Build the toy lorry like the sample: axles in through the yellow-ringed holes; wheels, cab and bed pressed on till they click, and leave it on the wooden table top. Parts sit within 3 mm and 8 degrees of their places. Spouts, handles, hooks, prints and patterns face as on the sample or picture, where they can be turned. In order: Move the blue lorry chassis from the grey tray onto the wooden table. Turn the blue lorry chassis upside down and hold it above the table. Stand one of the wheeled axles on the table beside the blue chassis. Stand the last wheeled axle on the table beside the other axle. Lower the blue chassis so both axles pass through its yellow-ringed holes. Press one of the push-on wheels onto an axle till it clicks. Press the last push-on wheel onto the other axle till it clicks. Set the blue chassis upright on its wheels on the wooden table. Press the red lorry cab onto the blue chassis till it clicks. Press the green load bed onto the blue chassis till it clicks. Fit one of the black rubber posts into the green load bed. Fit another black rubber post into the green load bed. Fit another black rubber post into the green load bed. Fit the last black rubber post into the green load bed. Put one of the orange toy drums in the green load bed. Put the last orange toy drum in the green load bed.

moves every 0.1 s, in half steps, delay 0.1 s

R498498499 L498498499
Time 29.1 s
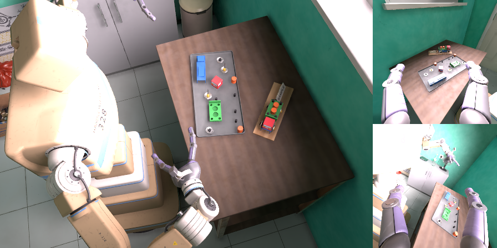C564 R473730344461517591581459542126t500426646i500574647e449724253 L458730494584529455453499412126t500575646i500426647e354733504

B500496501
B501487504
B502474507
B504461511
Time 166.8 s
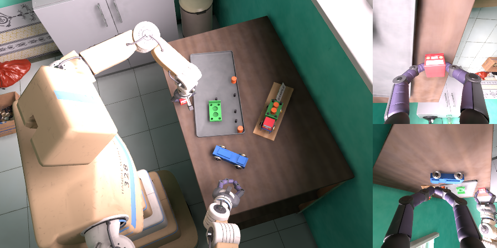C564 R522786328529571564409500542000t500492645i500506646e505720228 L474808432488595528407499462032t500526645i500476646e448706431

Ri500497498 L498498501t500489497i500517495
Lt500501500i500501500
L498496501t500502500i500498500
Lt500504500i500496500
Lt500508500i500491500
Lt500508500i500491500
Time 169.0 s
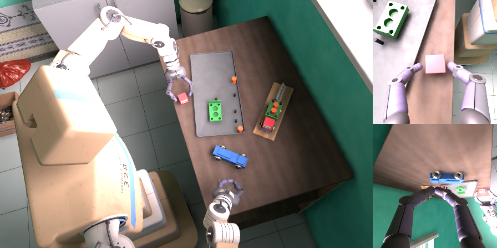C564 R522786328529571564409500542000t500492645i500506646e505720228 L473807434522582447408500462052t500535646i500466646e413715457

L498496499493500496500
hold
hold
L498498499
hold
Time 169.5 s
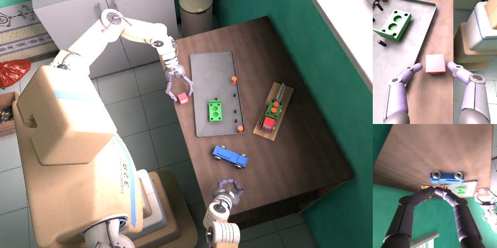C564 R522786328529571564409500542000t500492645i500506646e505720228 L473807434525577441408500462052t500535646i500466646e413717456

hold
hold
hold
L501498496
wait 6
L498498499500498500500t500495500i500505500
Ri500496499 L496500499
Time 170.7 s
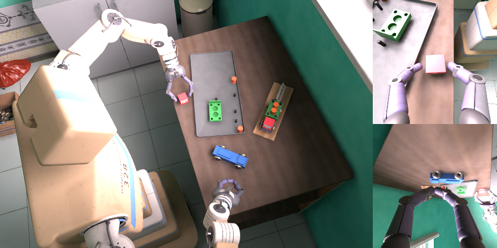C564 R522786328529571564409500542000t500492645i500506646e505720228 L474807434525577441408500462052t500535646i500466646e413717456

L496500499500498500500t500495500
Lt500495500i500505500
Lt500495500i500505500
Lt500495500i500505500
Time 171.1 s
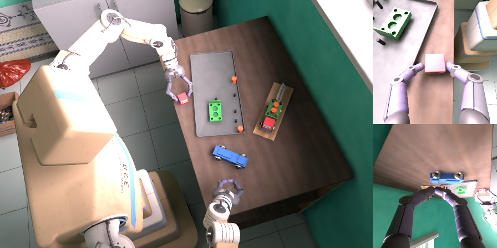C564 R522786328529571564409500542000t500492645i500506646e505720228 L473808434525577441408500460042t500529646i500471646e412717456

Lt500496500i500505500
Lt500494499i500509498
Lt500482494i500527490
Lt500471487i500542478
Lt500468485i500545475
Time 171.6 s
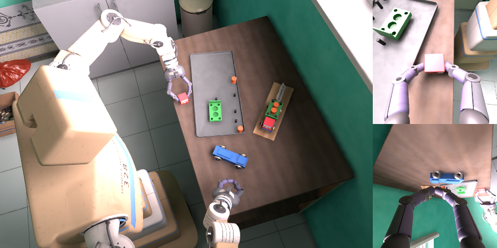C564 R522786328529571564409500542000t500492645i500506646e505720228 L473808434525577441408500460034t500525646i500475646e412717456

Lt500467484i500545474
hold
Lt500468485
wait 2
L499478496
L503460491500498500500
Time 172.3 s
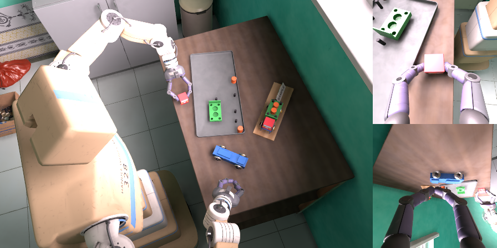C564 R522786328529571564409500542000t500492645i500506646e505720228 L473808434525577441408500461032t500524645i500475646e412717456

L517446472500492500500
L533446450500486500500
L547460429500480500500
L558478415499476498500e517506495
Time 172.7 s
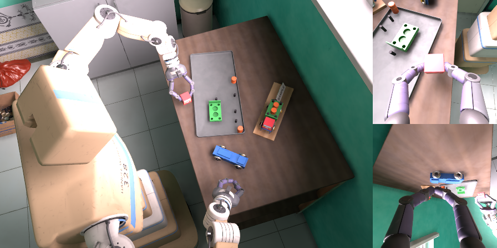C564 R522786328529571564409500542000t500492645i500506646e505720228 L478798427529577443411500454032t500524645i500475646e409713458

L560490410499474498500
L560490408499474498500
L560490408500474500500
L560490410500474500500
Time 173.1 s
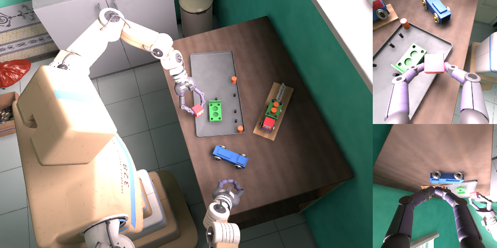C564 R522786328529571564409500542000t500492645i500506646e505720228 L491796409539577449421500439032t500524645i500475646e413716457

L560492410499474498500
L560492408499474498500e565518459
Ri500497498 L558490411500474500500e567522452
L560490410500474500500e563540441
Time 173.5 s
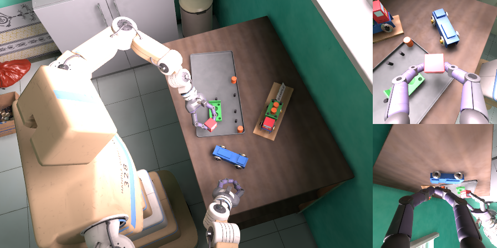C564 R522786328529571564409500542000t500492645i500506646e505720228 L504795391548576457433500426032t500524645i500475646e424720450

L560492410500474500500e557558428
Ri500497499 L561490412501474498500e555558418
L556492416501474498500e553552413
L550492424499476498500e545544413
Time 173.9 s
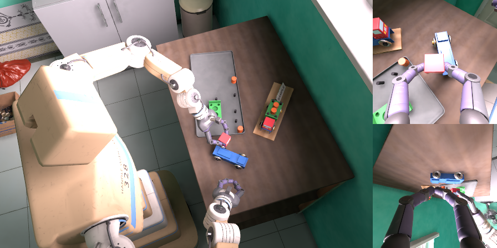C564 R522786328529571564409500542000t500492645i500506646e505720228 L518794371555577467450500414032t500524645i500475646e439732432

L537492443500482500500e532534427
L522494464502488499500e518524449
L509498483e508516470
hold
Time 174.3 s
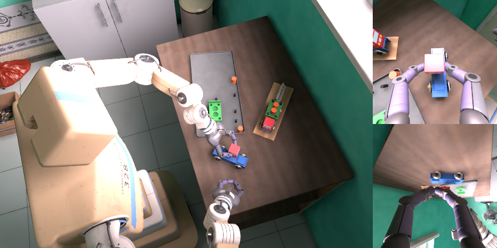C564 R522786327529571564409500542000t500492645i500506646e505720228 L525793363558577473458500409032t500524645i500475646e443737422

hold
hold
hold
hold
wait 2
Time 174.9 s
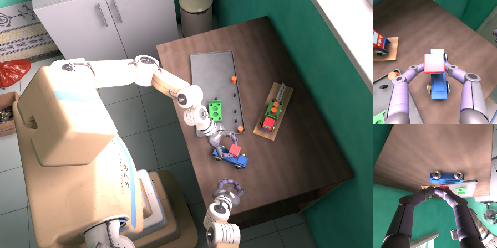C564 R522786328529571564409500542000t500492645i500506646e505720228 L525793363558577473458500409032t500524645i500475646e443738421

hold
L497496505
Ri500496498
Rt500503499 L497496503
hold
Ri500496499
hold
Rt500502499
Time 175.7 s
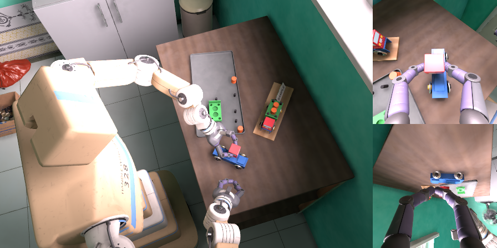C564 R522786328529571564409500542000t500492645i500506646e505720228 L525793363558577473458500409032t500524645i500475646e443738421

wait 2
L506500494498500499500e502508487
L514506485e503518474
L524510476497500497500e505522461
L529512472497500497500e507518456
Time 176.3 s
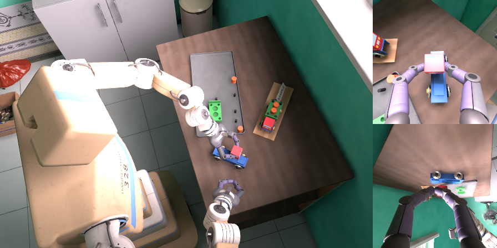C564 R522786328529571564409500542000t500492645i500506646e505720228 L527794361559576472458499409032t500524645i500475646e443739419

L526510477e507514460
Ri500497498 L516506485498500499500e506510471
L506504492498500499500e501510483
L499502498e497508490
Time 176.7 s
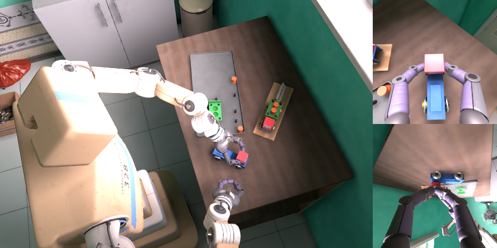C564 R522786327529571564409500542000t500492645i500506646e505720228 L532797357559575471458498409032t500524645i500475646e445743411

L496504501e496510493
L498504501e495510491
L498506501e495510491
L498504501e495508491
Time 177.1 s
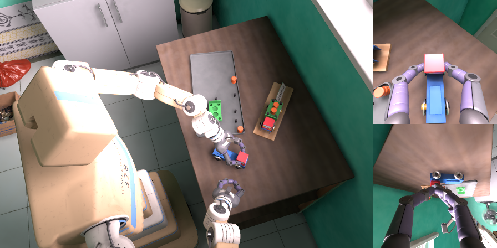C564 R522786328529571564409500542000t500492645i500506646e505720228 L532798357560575470458498409032t500524645i500475646e443745410

L496506501e496506495
L496506501e499502496
L496502501
hold
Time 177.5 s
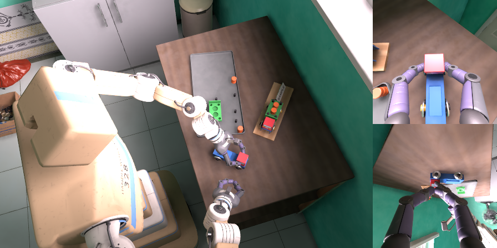C564 R522786328529571564409500542000t500492645i500506646e505720228 L532800357560575470458498409032t500524645i500475646e443747409

L496500501
hold
hold
L496502501
L496506501
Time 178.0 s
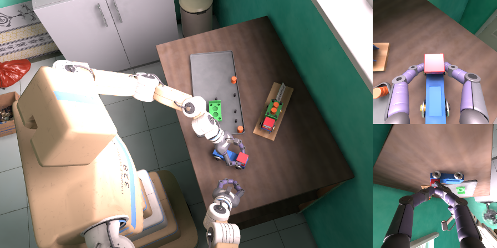C564 R522786328529571564409500542000t500492645i500506646e505720228 L532800357560575471458498409032t500524645i500475646e443747409

L496508501
L497510503
hold
hold
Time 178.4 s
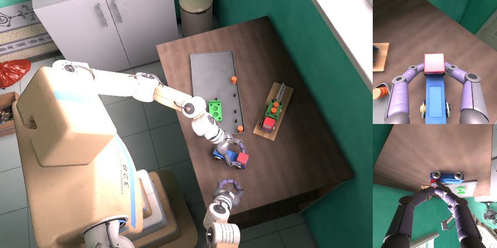C564 R522786328529571564409500542000t500492645i500506646e505720228 L532800356560574470458498409031t500524645i500475646e442747409

L496512501
L496516501
L494518502
L495520504
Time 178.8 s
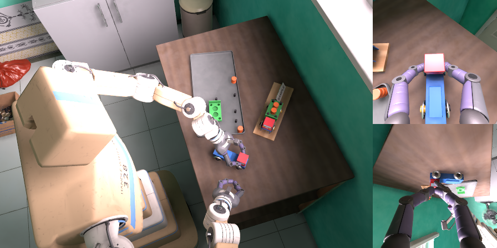C564 R522786328529571564409500542000t500492645i500506646e505720228 L533800356560574470458498409031t500524645i500476645e442747408

L495520504
hold
hold
L495522504
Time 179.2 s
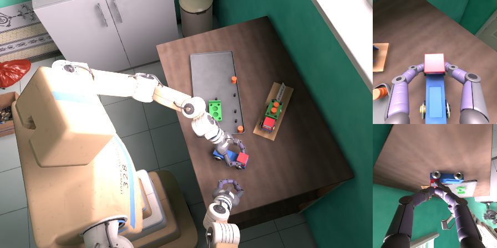C564 R522786328529571564409500542000t500492645i500506646e505720228 L533800356561574470458498409031t500524645i500476645e442747408

L494524502
L494528502
hold
L493528504
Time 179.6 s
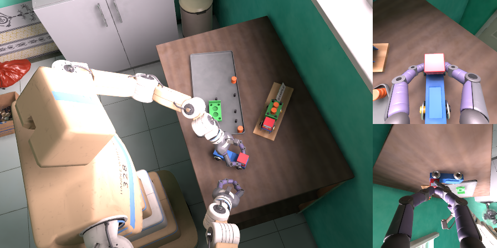C564 R522786328529571564409500542000t500492645i500506646e505720228 L533800356561573470458498409031t500524645i500475645e442747408

hold
hold
L493514504
L493502504t500475490i500536485
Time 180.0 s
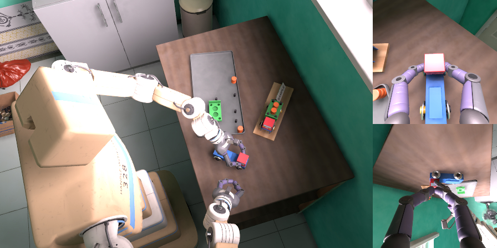C564 R522786328529571564409500542000t500492645i500506646e505720228 L533801356561573470458498409031t500524645i500476645e442747408

L495498504t500491498i500513497
Lt500501500i500499500
L494500502t500503500i500497500
Lt500504500i500496500
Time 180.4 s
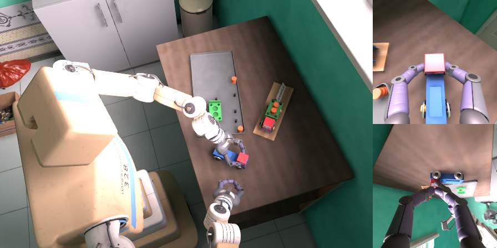C564 R523786328529571564409500542000t500492645i500506646e505720228 L532800357560575470458498409035t500526646i500474646e442747408

Lt500507500i500493500
L496494501t500507500i500493501
L494476502t500505500i500496501
L492458507500494500500t500506501i500494501
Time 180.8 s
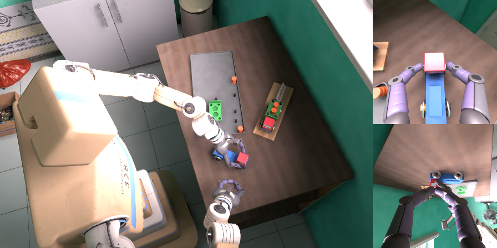C564 R522786328529571564409500542000t500492645i500506646e505720228 L532800357560575471458498409049t500533646i500467646e442747408

L484444522499480502500t500508500i500492500e490512501
L476444537497464505500t500507500e478530488
L473464550496448507500e467546473
L476486558494440508500e461548462
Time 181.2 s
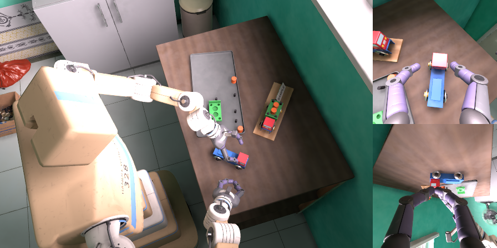C564 R522786328529571564409500542000t500492645i500506646e505720228 L529790362562576480474496404064t500541646i500460646e440750409

L474504560495436510500e462544464
L474506560497436509500e469530474
L474508560497434509500e481516487
L474506558497436509500e496504499
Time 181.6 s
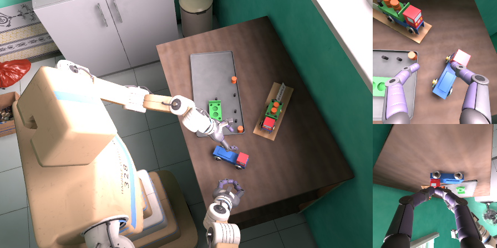C564 R522786328529571564409500542000t500492645i500506646e505720228 L525791375561580504518492402065t500542646i500459646e432759402

L474506560497434509500e508494506
L476506560497434509500
L476506560497436509500
L477506561497436509500
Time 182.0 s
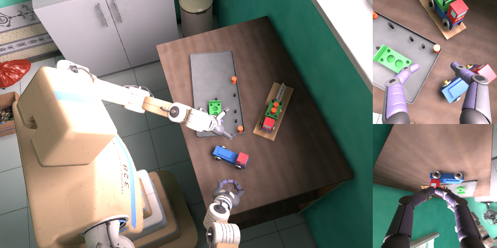C564 R522786328529571564409500542000t500492645i500506646e505720228 L520793388547584527560491420066t500542646i500459646e432758402

L476506560496436507500
L478504559496436507500e535470491
L479504561495436510500e540464486
L478504559495440510500e538464482
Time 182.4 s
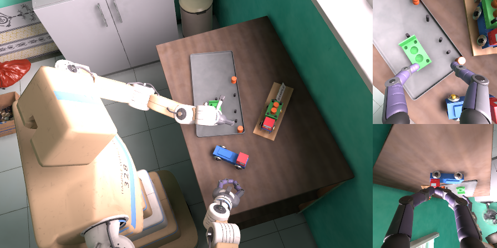C564 R522786328529571564409500542000t500492645i500506646e505720228 L515794400527587541589494455066t500542646i500459646e437754403

L478504557497442509500e538464480
L481504554498446507500e537464476
L484502543498458507500e530468476
L487500527499472504500e523476478
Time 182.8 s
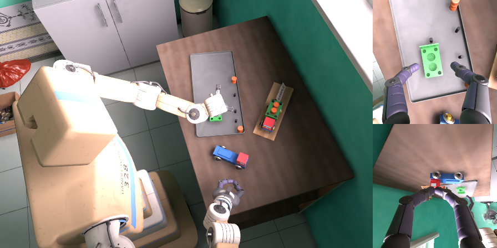C564 R522786328529571564409500542000t500492645i500506646e505720228 L511796412504590544600499494066t500542646i500459646e444747400

L491498513
L495496506500496500500
L496496501500500500500
hold
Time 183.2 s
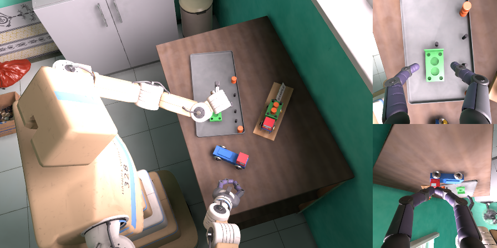C564 R522786328529571564409500542000t500492645i500506646e505720228 L510796414499590543600500502066t500542646i500459646e447744398

hold
hold
Ri500497499
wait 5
L494514506
L493532512
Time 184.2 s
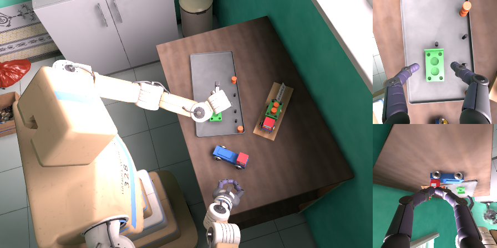C564 R522786328529571564409500542000t500492645i500506646e505720228 L510796414499590544600500502066t500542646i500459646e447744398

L493544517
L493544519t500495500i500505500
L495538516
L495530512t500495500i500505500
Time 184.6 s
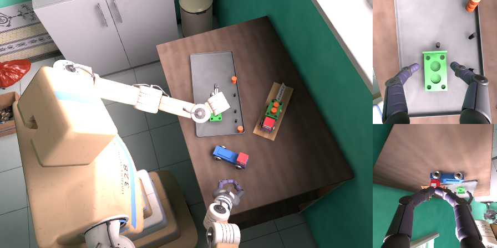C564 R522786328529571564409500542000t500492645i500506646e505720228 L509805418498590544600501502062t500539646i500461646e446746395

L495516506t500495500i500505500
Lt500495500i500505500
Lt500495500i500505500
Lt500495500i500505500
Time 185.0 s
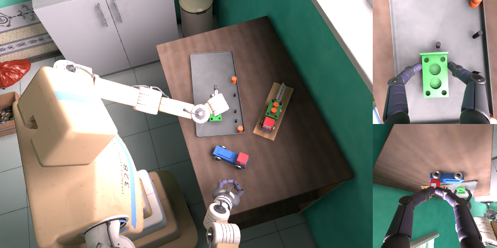C564 R522786328529571564409500542000t500492645i500506646e505720228 L509809418499590544600500502050t500534646i500466646e446747394

Lt500495499i500508499
Lt500482495i500527492
Ri500496498 Lt500470489i500543481
Lt500467486i500547477
Lt500466486i500547477
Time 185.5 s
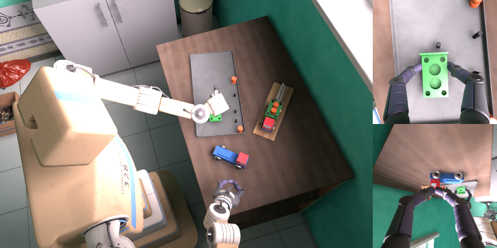C564 R522786328529571564409500542000t500492645i500506646e505720228 L509809418499590544600500502045t500531646i500469646e446747394

Ri500496499
hold
L496498501
hold
L496496501
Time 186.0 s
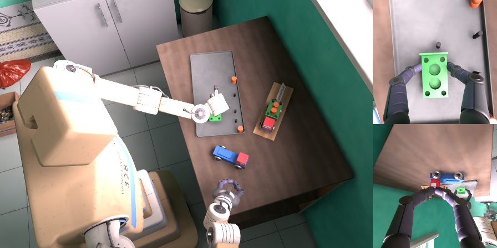C564 R522786328529571564409500542000t500492645i500506646e505720228 L509809419499590544600500502045t500530645i500469646e446747394

hold
Le499500504
hold
L496490501e498502513
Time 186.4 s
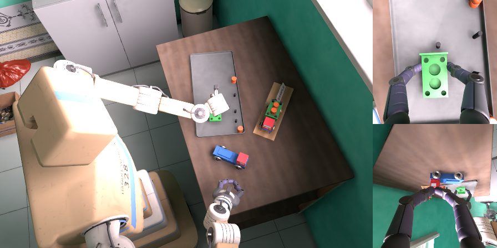C564 R522786328529571564409500542000t500492645i500506646e505720228 L509809419499590544600500502045t500530645i500469646e445747395

L496472501e500498515
L497452503501502498500e501494518
L494430502505510494500
L492426500508518493500
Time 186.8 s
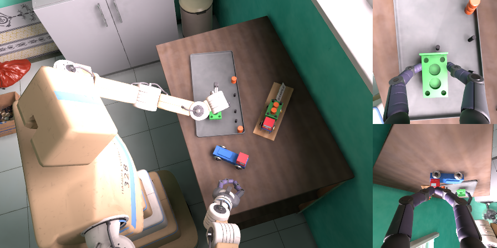C564 R522786328529571564409500542000t500492645i500506646e505720228 L510802419500590544600499501045t500530645i500469646e445747398

L488452502510526493500
L488480502512532492500
L488498502514534490500
Ri500497498 L490500501515534489500
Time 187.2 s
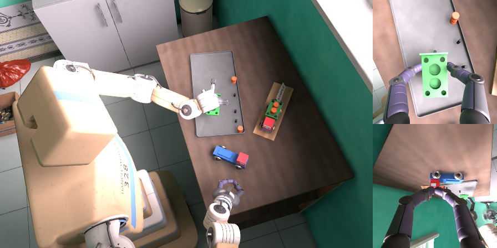C564 R522786328529571564409500542000t500492645i500506646e505720228 L508794419515585550598494481045t500530645i500469646e440749409

L490500501515534487500
L487502500513534488500
Ri500497499 L488502502513534488500
L490500501514536490500
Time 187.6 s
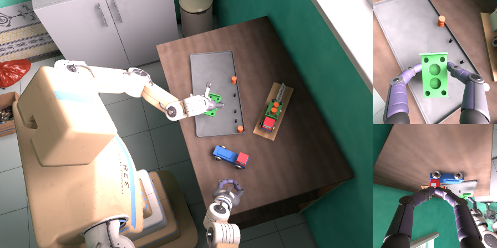C564 R522786328529571564409500542000t500492645i500506646e505720228 L507795419535578552590489457045t500530645i500469646e432752418

L491500499514536490500
L491500497514536490500
L492502494512536492500
L495500489513536494500
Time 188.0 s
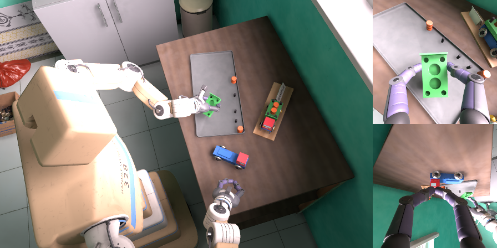C564 R522786328529571564409500542000t500492645i500506646e505720228 L506795418553570548575488435045t500530645i500469646e424754426

L497498484511536495500
L500498479511538496500
L501500477508538500500
L504498474509540501500e451526492
